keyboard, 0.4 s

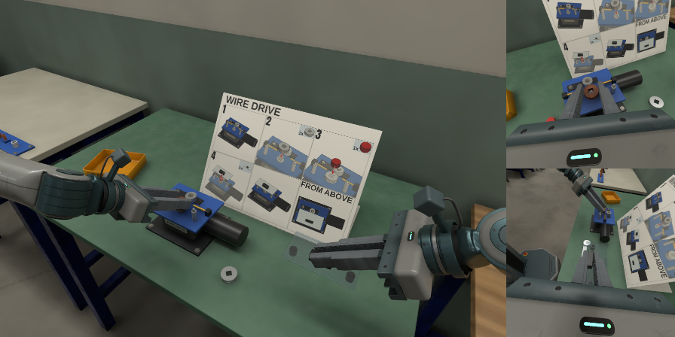R 121 419 323, -70 60 40, 50 1 87, 13. L -167 492 537, 55 59 60, 74 0 -67, 36. Base. Camera 1445, 1 60 80, 100 -2 0

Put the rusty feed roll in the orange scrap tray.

R> x12 L> a16 r33 w18 q1 x34
